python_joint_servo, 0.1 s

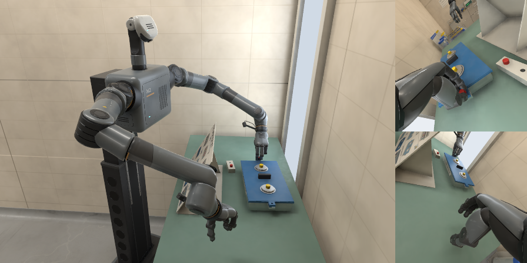R joints 60 82 -81 91 133 -45 -70, 543 -347 140, 0 1 -100, 39 92 1, 58, tips 16 9 123, 27 83 125, 6 84 124, -13 40 66. L joints 29 69 -46 86 117 -51 -72, 533 316 73, 3 -10 -99, -35 93 -10, 5, tips 17 -34 122, 24 -55 124, 6 -55 123, -14 -43 57. Torso joints 800. Base. Camera 758 -1023 810, -36 84 -40, 92 39 -1
right.servo_j([1.042, 1.435, -1.408, 1.583, 2.317, -0.778, -1.218])
right.gripper.move(0.058)
right.move_thumb(0.016, 0.009, 0.123)
right.move_index(0.027, 0.083, 0.125)
right.move_middle(0.006, 0.084, 0.124)
right.move_ring(-0.013, 0.040, 0.066)
left.servo_j([0.508, 1.197, -0.807, 1.496, 2.038, -0.888, -1.249])
left.gripper.move(0.005)
left.move_thumb(0.017, -0.034, 0.122)
left.move_index(0.024, -0.055, 0.124)
left.move_middle(0.006, -0.055, 0.123)
left.move_ring(-0.014, -0.043, 0.057)
torso.move(0.800)
base.move(0.000, 0.000, 0.000)

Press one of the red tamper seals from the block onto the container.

right.servo_j([1.047, 1.429, -1.409, 1.579, 2.312, -0.782, -1.210])
right.move_index(0.027, 0.084, 0.125)
right.move_middle(0.006, 0.083, 0.124)
left.servo_j([0.516, 1.194, -0.822, 1.483, 2.040, -0.890, -1.255])
left.gripper.move(0.000)
left.move_thumb(0.020, -0.058, 0.113)
left.move_index(0.023, -0.040, 0.118)
left.move_middle(0.006, -0.044, 0.117)
left.move_ring(-0.013, -0.043, 0.057)
torso.move(0.799)
